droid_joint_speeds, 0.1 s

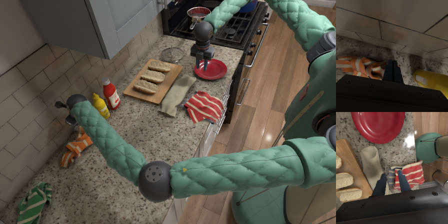R joints 109 58 -106 127 -83 83 -14, 612 -237 614, 0 0 -100, -99 14 0, 31. L joints 85 28 -88 58 74 -61 28, 1126 238 538, 48 -7 -87, -10 -99 2, 2. Torso joints 716. Base. Camera 411 681 1366, 27 -58 -76, -94 -33 -8

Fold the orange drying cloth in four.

[0.00, 0.00, 0.00, 0.00, 0.00, 0.00, 0.00, 0.72, 0.13, 0.16, 0.11, 0.22, -0.01, -0.18, 0.02, 1.00, 0.001, 0.000, 0.000, 0.00]
